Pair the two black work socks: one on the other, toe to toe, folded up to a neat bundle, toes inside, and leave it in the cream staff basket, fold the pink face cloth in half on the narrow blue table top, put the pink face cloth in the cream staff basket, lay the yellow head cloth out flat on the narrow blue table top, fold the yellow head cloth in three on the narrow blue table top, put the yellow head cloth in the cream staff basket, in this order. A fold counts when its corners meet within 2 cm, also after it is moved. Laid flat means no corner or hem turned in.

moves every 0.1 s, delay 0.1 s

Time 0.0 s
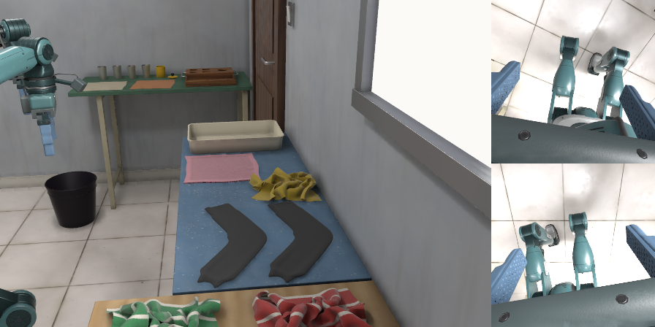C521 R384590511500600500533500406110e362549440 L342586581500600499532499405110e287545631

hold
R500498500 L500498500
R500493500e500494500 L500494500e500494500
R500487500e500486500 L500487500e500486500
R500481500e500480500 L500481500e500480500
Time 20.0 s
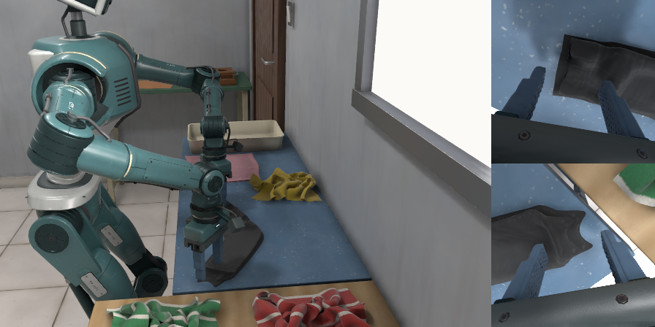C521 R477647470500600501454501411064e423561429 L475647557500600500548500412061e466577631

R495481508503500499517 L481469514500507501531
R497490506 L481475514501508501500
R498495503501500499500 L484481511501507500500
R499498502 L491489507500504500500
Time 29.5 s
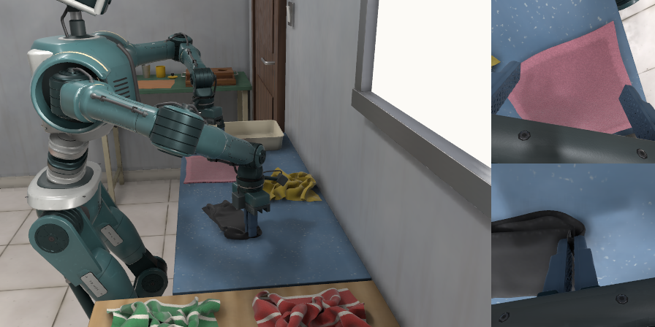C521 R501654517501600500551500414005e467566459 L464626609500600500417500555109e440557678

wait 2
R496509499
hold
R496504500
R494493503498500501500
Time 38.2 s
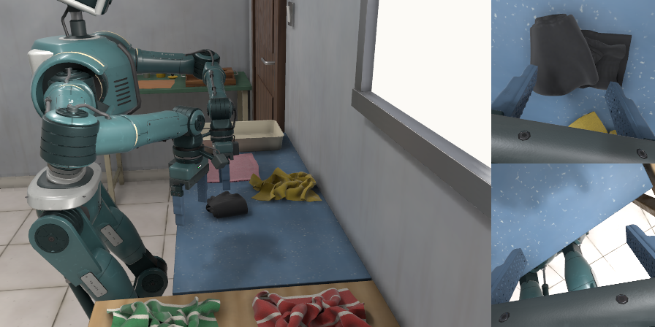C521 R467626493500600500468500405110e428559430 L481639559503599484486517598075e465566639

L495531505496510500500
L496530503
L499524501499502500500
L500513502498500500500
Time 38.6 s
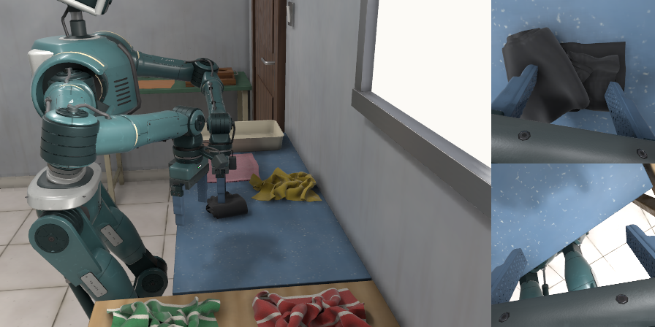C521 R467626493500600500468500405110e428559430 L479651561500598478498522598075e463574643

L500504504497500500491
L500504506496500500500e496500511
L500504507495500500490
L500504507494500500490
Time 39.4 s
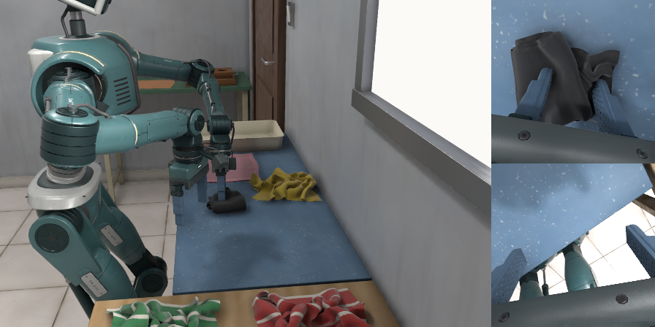C521 R467626493500600500468500405110e428559430 L479652565502594466499534594041e459576651

L500499501498500501497
L499490502
L500479503500499500512
L503470503502497500500
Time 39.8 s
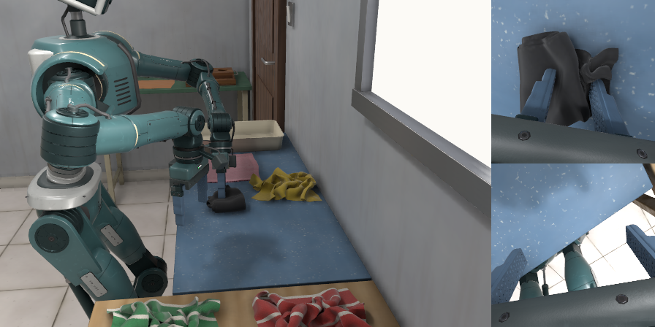C521 R467626493500600500468500405110e428559430 L478650566501593464498536593038e458576654

L505467500506494500525
L508472498509491501500
L510479496511489502524
L511484497512488502500
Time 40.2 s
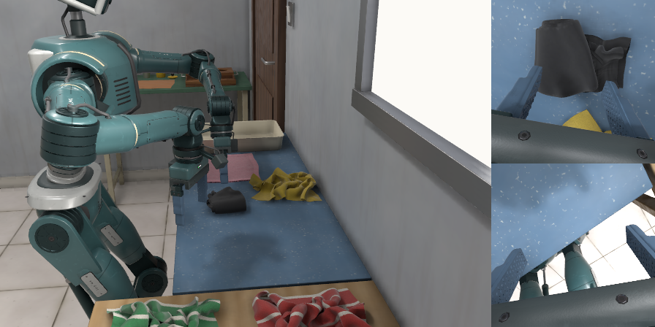C521 R467626493500600500468500405110e428559430 L481638566503596473488527595070e460568653

L510486496512488502524
L510487496512488502500e510484474
L511487496511489503519e509484473
L510488497510490503500
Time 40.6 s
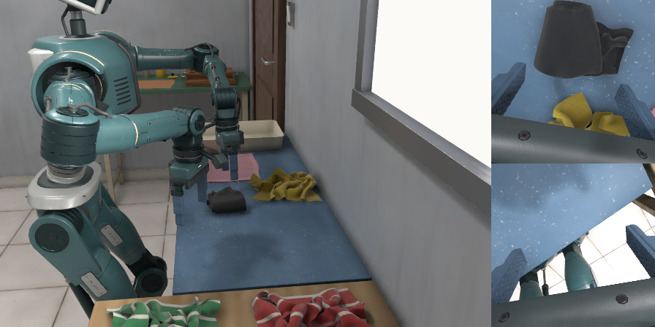C521 R467625493500600500468500405110e428559430 L485632565503600491471510595103e465562642

L507491498508492503500
L504494499
hold
L500500500500500500500
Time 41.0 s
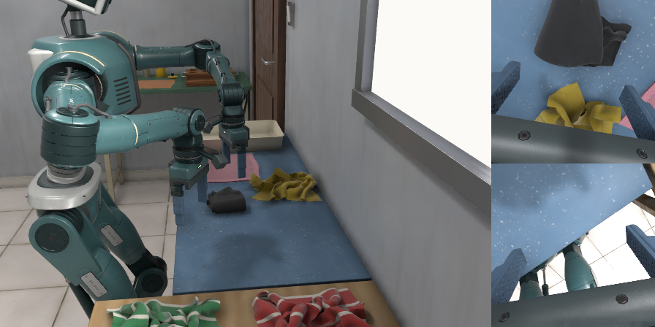C521 R467626493500600500468500405110e428559430 L488628564500600500463500593110e467558635

hold
hold
L494513497
L488525495
L485534495
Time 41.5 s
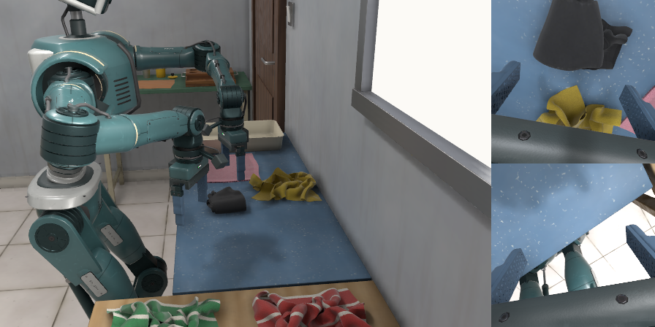C521 R467626493500600500468500405110e428559430 L486632563500600500463500593110e467559634

L488536495
L491539497e500519491
L495539498
L498534499
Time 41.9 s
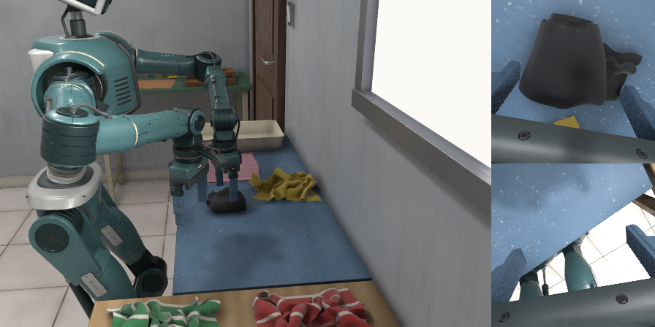C521 R467626493500600500468500405110e428559430 L482647561500600500463500593110e467567631

L499527500
L500516501
L500507501500500500484
hold
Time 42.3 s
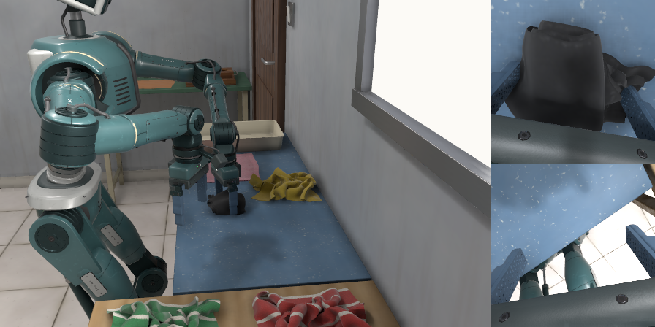C521 R467625493500600500468500405110e428559430 L481655561500600500462500593109e467572629

L500508501499500500490
L499507501500500500490
L499506501500500500490
L500506500499500500490
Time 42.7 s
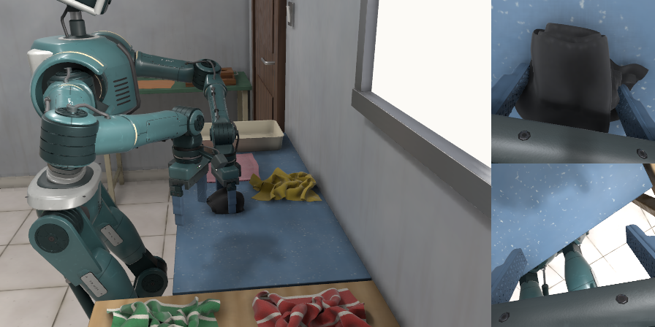C521 R467626493500600500468500405110e428559430 L481655561500600501462499593087e467572629

L500507501499500501490
L499506501499500501490
L499505501500500500490
L499505501500500500490
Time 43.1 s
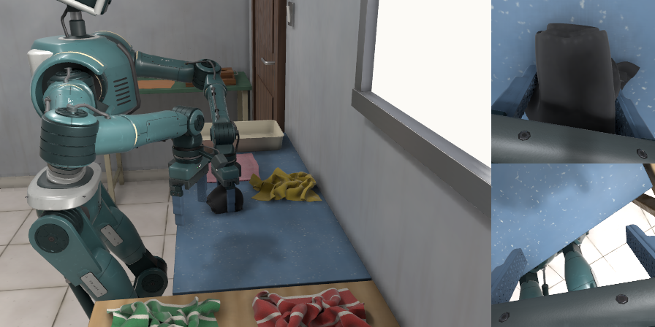C521 R467626493500600500468500405110e428559430 L481655561500600500463500593069e467573629

L500505500500500500490
L500505501499499501490
L499504501499499501490
L499504501500500500490
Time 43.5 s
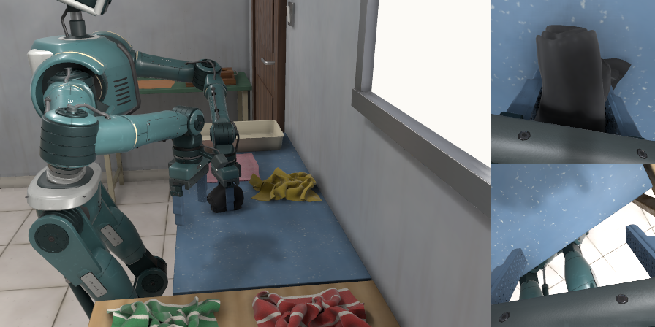C521 R467626493500600500468500405110e428559430 L482655561500600500462500592050e467572629

L499504500500500500490
L500504500500500500490
L500504501500500501490
L500504501500500501490
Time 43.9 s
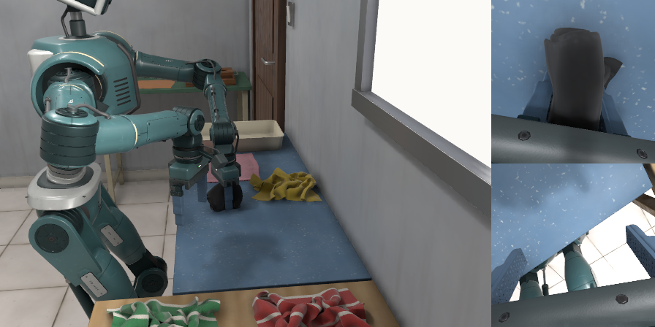C521 R467625493500600500468500405110e428559430 L482655561501600500462500593032e467572629

hold
hold
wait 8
L500494503500499500496
L501482505
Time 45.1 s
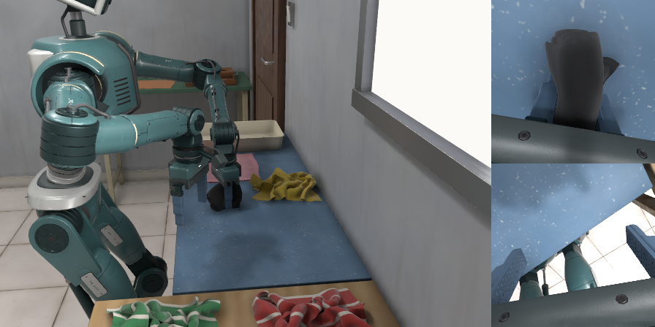C521 R467625493500600500468500405110e428559430 L481655561500600500462500593027e467573629

L502467508499498500496
R500500500500501500500 L503456511499497500500e500472518
R500500502500505501500 L504451515500496499496
R501501504500509502500 L504453518500495499500
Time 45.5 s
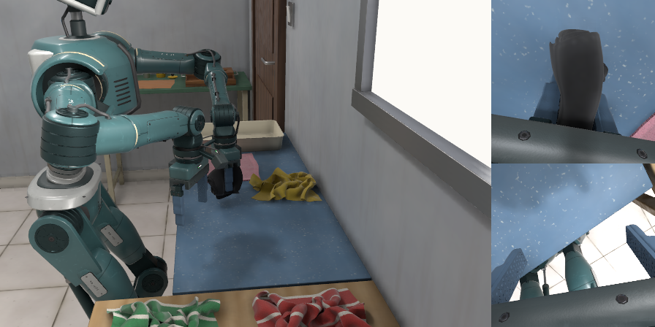C521 R467626493500600500467500406110e428559430 L482640565501600500459501591022e467565635

R502502507501513503500 L504465520500494500496
R502502509502517504497 L505477521500495500500
R502502509502518504500 L505487519500495499496
R502503508502518503500 L505491519500495499500
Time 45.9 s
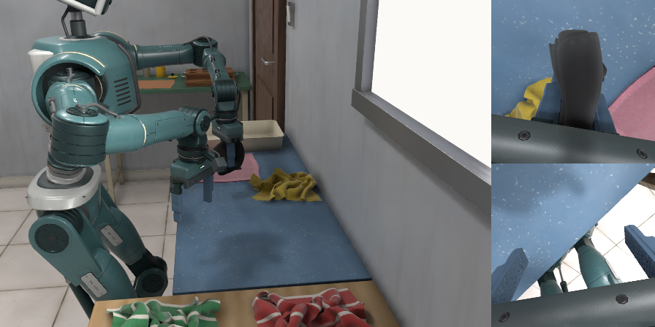C521 R468626496496600503448500415107e431559431 L484627574502600499452501588021e464557644

R503503509503518503500 L504495518500495500505
R503502509503518503500 L505497518500495500500
R502502508503516503500 L506498521500494499500e492494517
R501502506502513502500e503498500 L507499527500492498500
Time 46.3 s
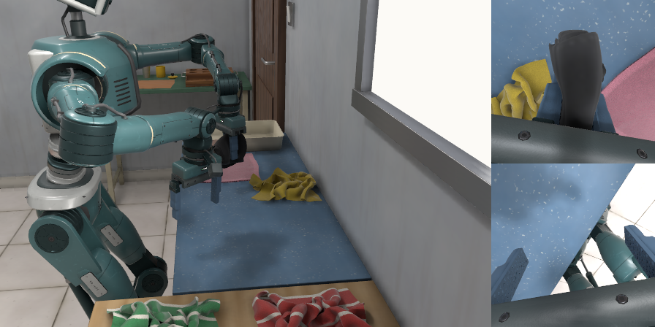C521 R469627500492599508428500431107e434559433 L486625581503600499446502584020e462555651

R501501503501508501500 L509500539500489498500
L512500550500487498500
L513500556501486498500
L513500556501485498500
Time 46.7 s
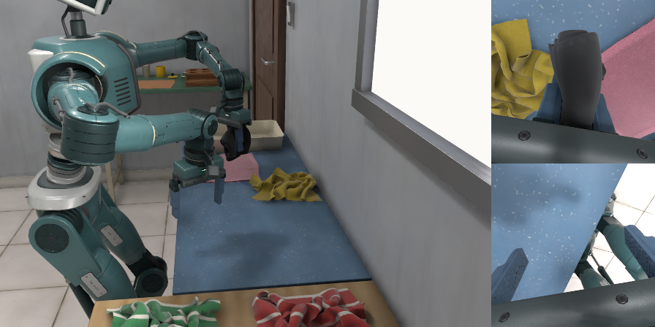C521 R469628501492599510421500438107e435559433 L490625599506600500433504575020e455554662

R499500500 L513500555501485498500
L514500555501485497500e475499526
L513500555501485497500e475498523
L513500555501485497500e477499520
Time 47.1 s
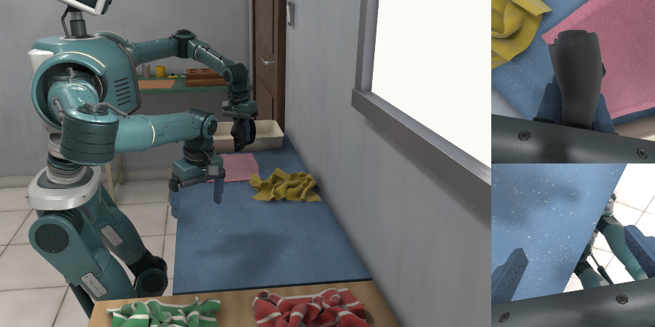C521 R469627501492599510422500438107e435559433 L495625622509600503419506559020e444554675

L513500556501485498500
L513499555501485498500
L513501555502485498500
L513500555502485497500
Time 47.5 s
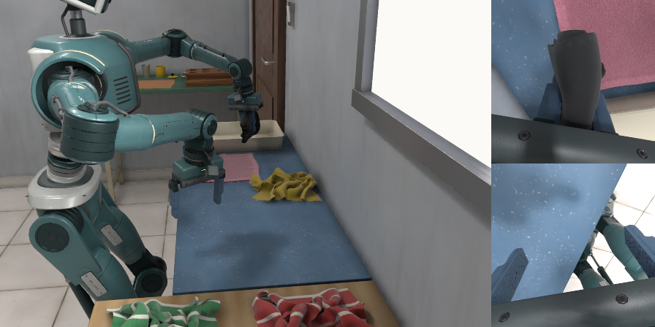C521 R469628501492599510422500438107e435558433 L500625645511599506409508540020e434554683

L513500555502485497500
L513500555502486498500e491501505
L513499555502486498500e497499502
R501500500500501500497 L513499553502485498500e498501501
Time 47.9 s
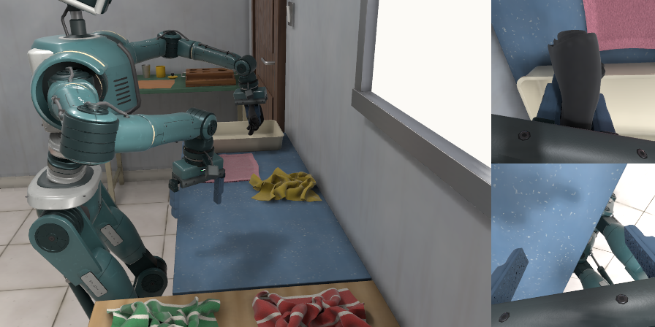C521 R469628501492599510422500438107e435559433 L505625668512599511403510520020e429555686

R501500502501503500500 L512499549502487498500e502501499
R501501503501506501500 L510501541502489498500e504501498
R501501505502511502500 L508500530501492499500
R502502508503516502500 L505502521501494499500
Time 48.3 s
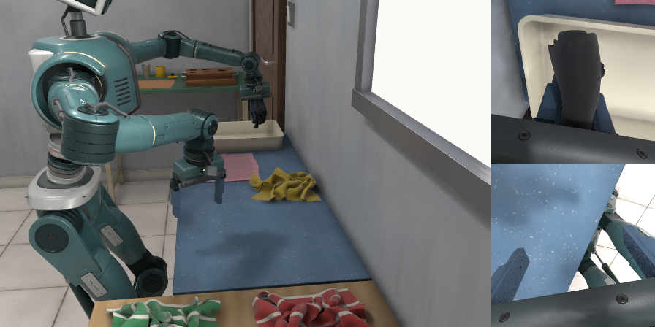C521 R469628502492599512418500443104e435559433 L510625687513598515401512503020e429556686

R502502509504518502500 L504503518501495499505
R502502509504519502497 L504505518501495499500
R502502508504519501500 L504508518501495500500
R502502509504518501500 L505513518501496500500
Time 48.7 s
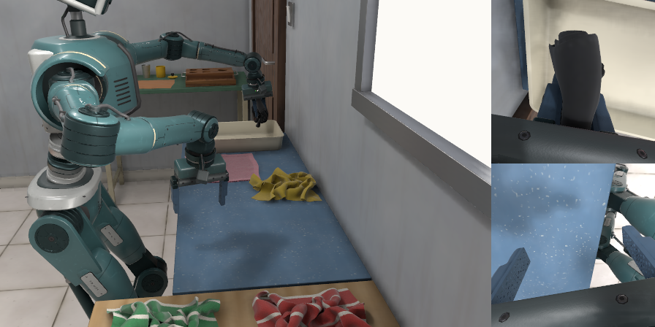C521 R470628506493598519406500467101e435560433 L511627695512598517401513496019e431557685

R502502508504517501500 L507522520501496499500
R502502507503515501500 L507533522501496499500
R501501505502509500500 L507542519
L506545514
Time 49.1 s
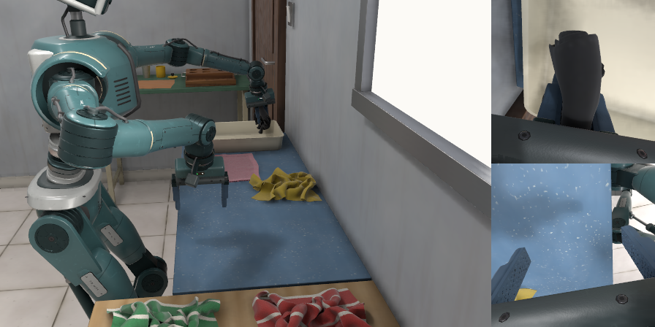C521 R471629509497597525401500489101e434560433 L514638704511598519401513491019e435562682

L504539509
R501500500500500500500 L503529507500500500510
L501515504
L498504501500500500517
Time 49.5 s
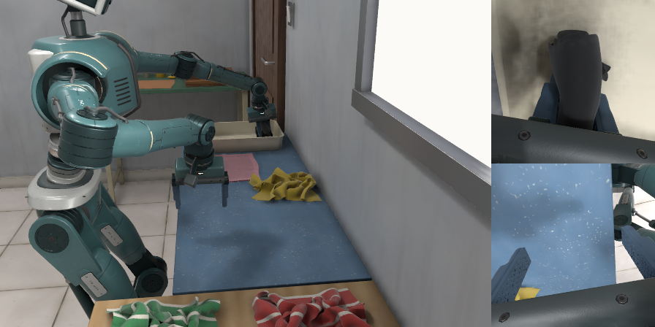C521 R471629509498597526400500490101e434560433 L516652707511598518401513491029e442572675

L497498500
L497497500500500500524
L497497500
L497497499
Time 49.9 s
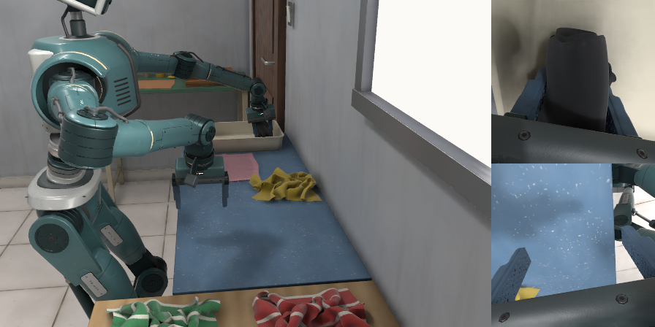C521 R471629509498597526400500490101e434560433 L514652707511598518401513491054e441572676

hold
hold
hold
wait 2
L498486497500500500503e494487507
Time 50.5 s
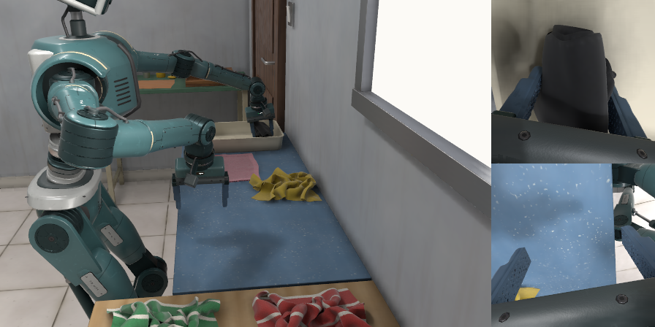C521 R471629509498597526400500490101e434560433 L514651707511598518401513491062e440572677

L496469494500499500506e488475513
R499500499 L494454490
L492451484500500500504
L489458472
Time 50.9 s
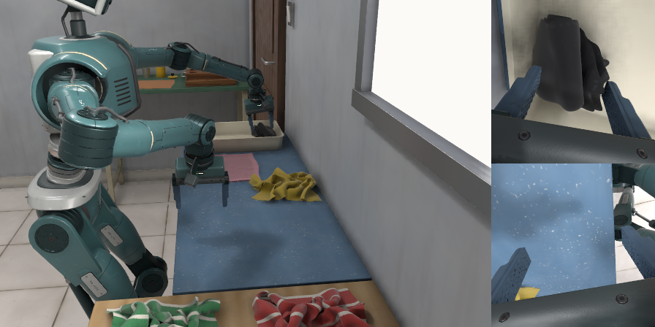C521 R471629509498597526400500490101e434560433 L512640705511598519401513490068e436564681

L485469460500500501500
L483484451
L483495446500500502504
L483502444500500502500e502496499
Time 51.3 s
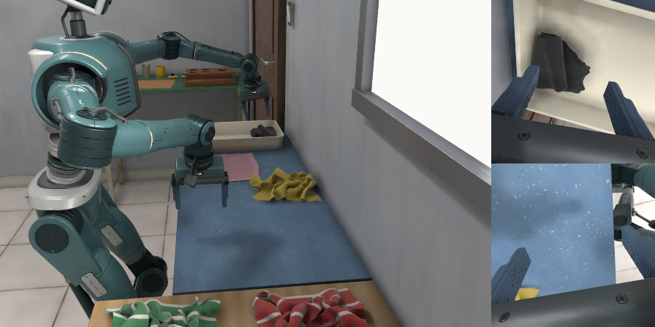C521 R471629509497597526400500490101e434560433 L507626690511597520401513491072e428556687

L483502443500500502503e505495497
L482502443500500502500e510496494
L482502443500500502500e513497492
L482502444500500502500
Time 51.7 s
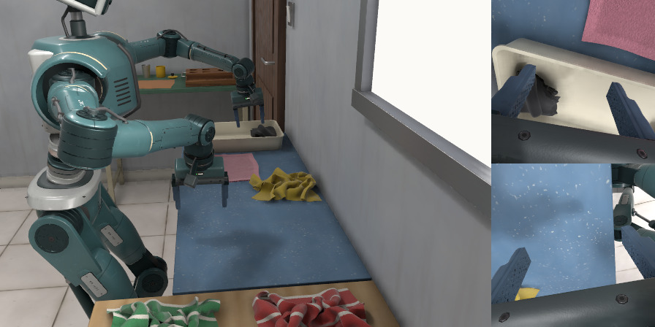C521 R471629509497597526400500490101e434561433 L500627666509597521401511491079e429555686

L483502444500500502505
L483503444500500502500
L482502444500500502500
L482502444500500502500e527498477
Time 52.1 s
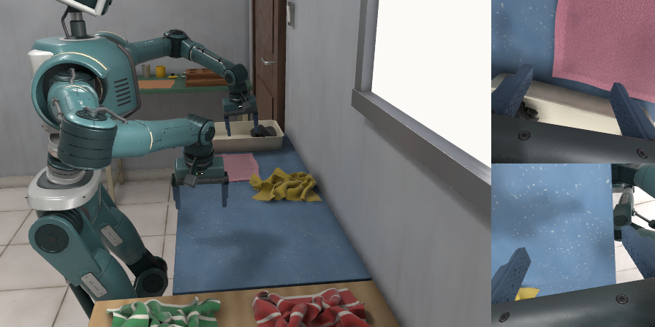C521 R471629509498597526400500490101e434561433 L493627643506597522401509491084e437555681

L482502444500500502504
L482502444500500502500
L482502444500500502503
L482501444501500502500
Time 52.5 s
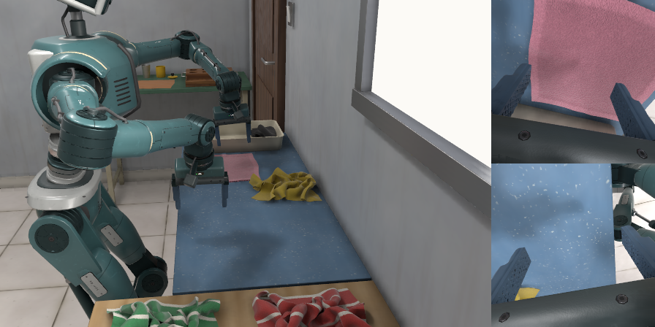C521 R471629509497597526400500490101e434560433 L485628619504597523401506491088e448555670

L482501444501500502500e528502458
L482502444500499502500e525501456
L483502445500499502505
L482502445
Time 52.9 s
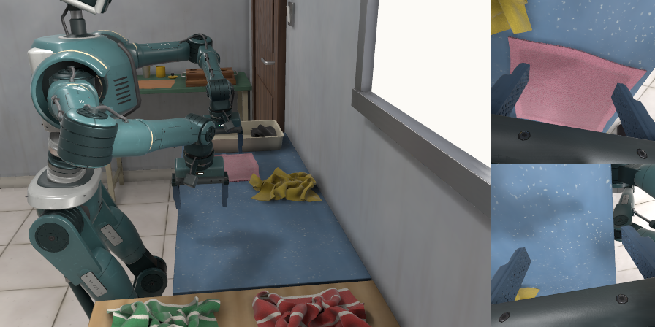C521 R471629509498597526400500490101e434560433 L478628596502597524401504491091e460556653

L482501444500500502500
L482502444
L482502445501500502504
L483501450e504505450
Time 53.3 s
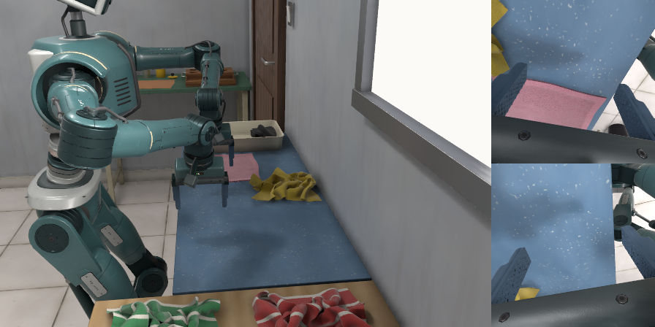C521 R471629509498597526400500490101e434560433 L471629573499597525400502490096e468559632

L486501457e501501458
Re501499500 L492501475e499501476
hold
hold
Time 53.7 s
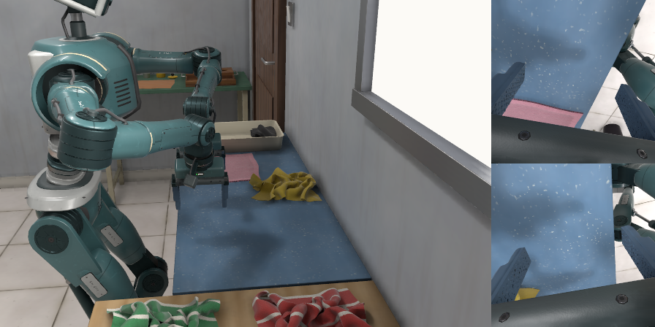C521 R471629509497597526400500490101e434561433 L466630555498596526400500490100e469561614

hold
hold
R500500500 B500501500
B499504500
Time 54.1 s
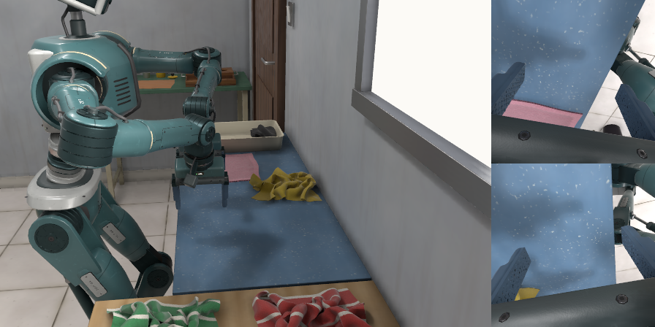C521 R471629509497597526400500490101e434560433 L466630555498597526400500490100e469561615

L500500500 B499508500
B500512500
B500515500
B500517500
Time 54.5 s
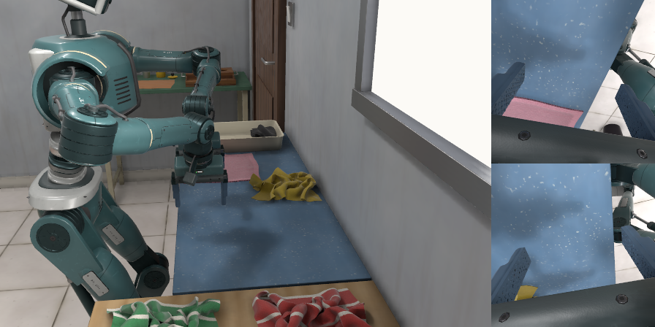C521 R470629513498597526400500490101e434560435 L465630559498597526400500490100e468561617

B500520500
B500523500
B499526500
B499528500
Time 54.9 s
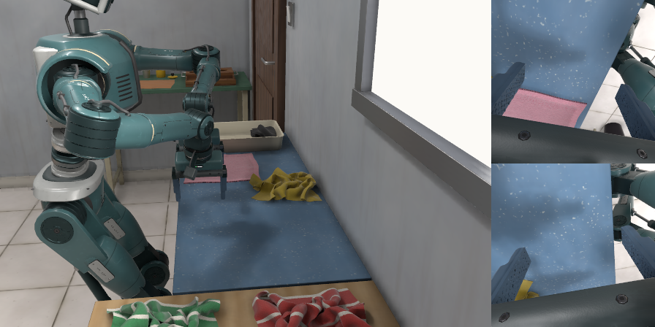C521 R469629521497597526400500490101e433560444 L464630568498597526400500490100e467561626

B500531501
B500533501
B500535500
B499536500
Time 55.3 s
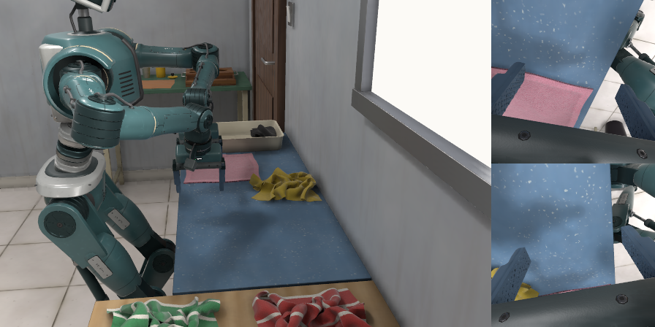C521 R468629535497597526400500490101e431560456 L463630581498597526400500490100e465561638

B499537500
B499539500
B500540500
B500540500
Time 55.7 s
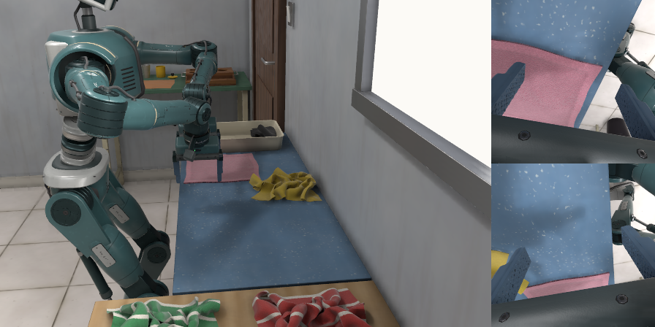C521 R465629551497597526400500490101e429560472 L460630597498597526400500490100e463561654

B499540501
B499541500
B499541500
B500541500
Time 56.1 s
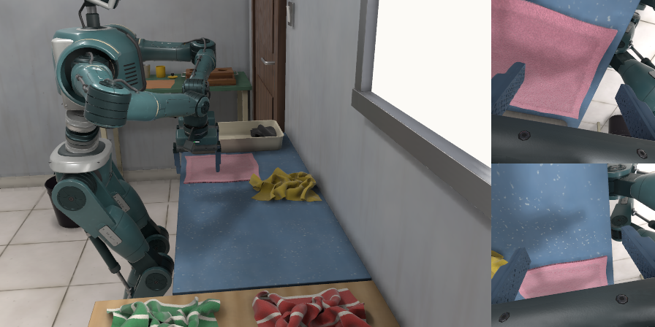C521 R463629568498597526400500490101e427560489 L458630614498597526400500490100e461561671

B499540501
B499538500
B499537500
B500536500
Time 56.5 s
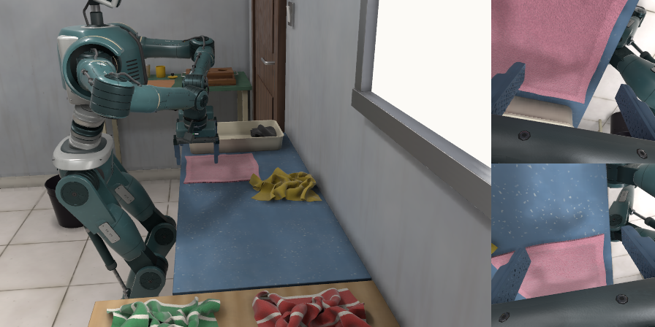C521 R461629584497597526401500490101e425560506 L456630630498597526400500490100e459561688

B500534501
B500533500
B499530500
B499528500
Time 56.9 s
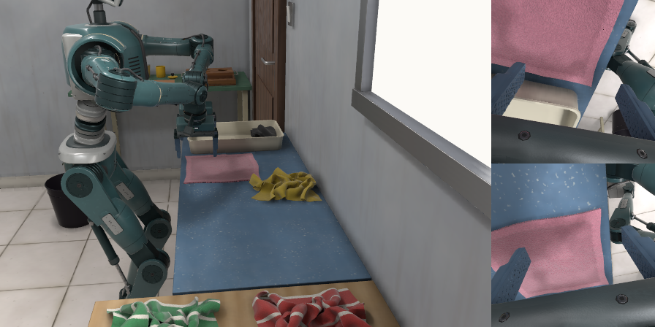C521 R459629598497597526401500490101e423560520 L454630644498597526400500490100e457561702

B500525500
B500523500
B500520500
B499517500
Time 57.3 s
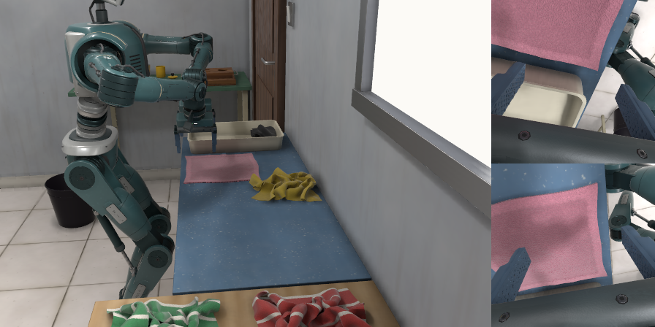C521 R458629609497597526401500490101e422560531 L453630655498597526400500490100e456561713

B500514500
B500511500
B500507500
B500504500
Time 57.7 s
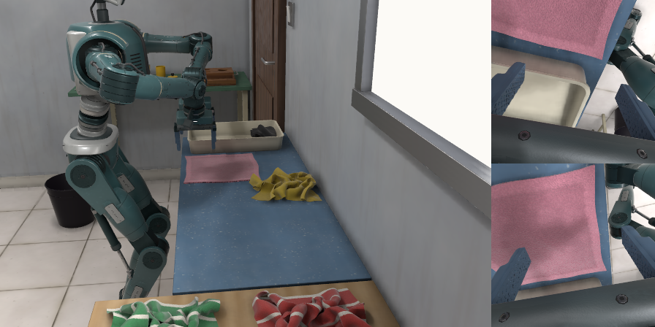C521 R457629614497597526401500490101e421560537 L452630660498597526400500490100e455561719

hold
hold
hold
hold
L509497508499500500497
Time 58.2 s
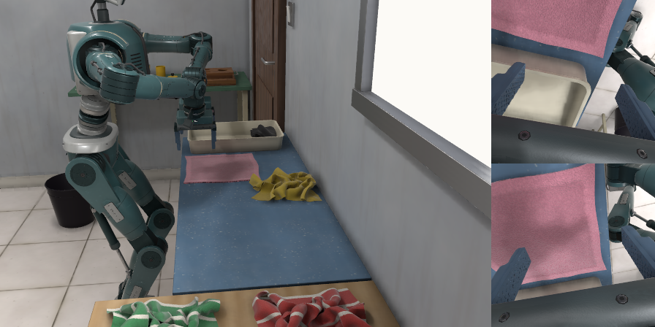C521 R457629615497597526401500490101e421560538 L452630661498597526400500490100e455561720

L520494517497500500494
L530491526496500500500
L534489530496500499497
L537488532495500499500
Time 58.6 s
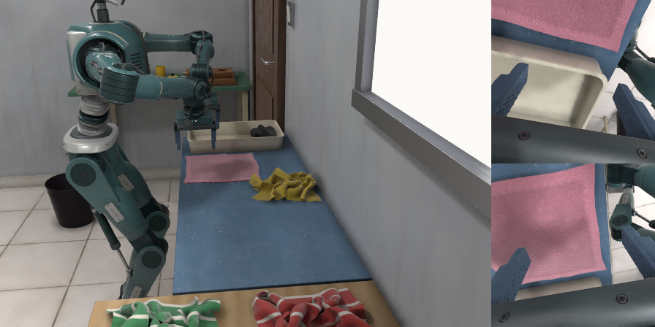C521 R457629615497597526401500490101e421560538 L459628667498597522400500490094e455560728

L538488532495500499496
L538489533495500500500
L537491533496500500497e493495528
L538494533496500499500e493496524
